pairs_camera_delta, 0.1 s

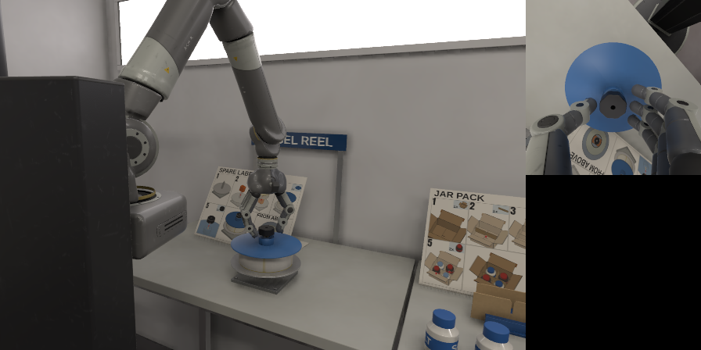R 10 151 1023, -1 99 17, -98 2 -17, 56, tips 0 -41 176, 30 39 178, 0 39 178, -30 39 178. Base. Camera 484, 2 -99 -17

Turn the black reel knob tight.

position x=+0 y=+0 z=+0 rotation rx=+0.2 ry=-10.3 rz=-1.8 grip=-19 thumb thumb_x=+0 thumb_y=+12 thumb_z=+0 index index_x=+0 index_y=-12 index_z=+0 middle middle_x=+0 middle_y=-12 middle_z=+0 ring ring_x=+0 ring_y=-12 ring_z=+0
